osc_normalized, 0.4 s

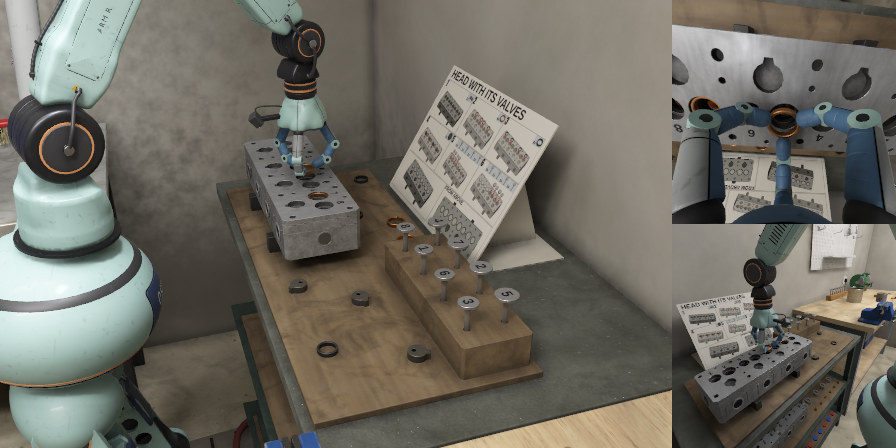R 404 147 139, -1 0 -100, 40 92 0, 32, tips 0 -24 132, 21 11 132, -21 11 132. Base. Camera 147 -1128 681, 21 86 -45, 97 -26 -4

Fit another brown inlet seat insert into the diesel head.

[0.004, 0.009, -0.058, 0.000, 0.000, 0.000, 0.76, 0.000, 0.000, 0.000, 0.000, 0.000, 0.000, -0.006, 0.001, 0.006, 0.000, 0.000, 0.000]
